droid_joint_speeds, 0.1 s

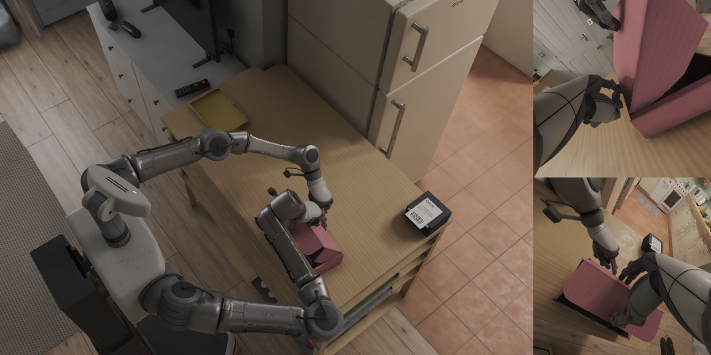R joints 61 55 -54 130 57 -100 86, 578 -165 1007, -17 2 -99, 98 -12 -17, 69, tips 12 8 133, 26 93 135, 7 94 135, -11 44 71. L joints 86 13 -125 36 8 57 84, 699 -106 863, -12 -13 -98, 8 99 -14, 0, tips 27 -85 102, 31 -119 131, 5 -43 71, -11 -40 63. Torso joints 712. Base. Camera 21 -773 2549, 31 45 -84, 80 -60 -2

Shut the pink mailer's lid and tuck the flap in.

[-0.29, 0.01, -0.34, 0.42, -1.05, 0.01, 0.28, 0.33, 0.000, 0.000, 0.000, 0.000, 0.000, 0.000, 0.000, 0.000, 0.000, 0.000, 0.000, 0.000, -0.01, -0.01, 0.00, -0.02, 0.00, 0.01, 0.00, 1.00, 0.000, 0.000, 0.000, 0.000, 0.000, 0.000, 0.000, 0.000, 0.000, 0.000, 0.000, 0.000, 0.001, 0.000, 0.000, 0.00]
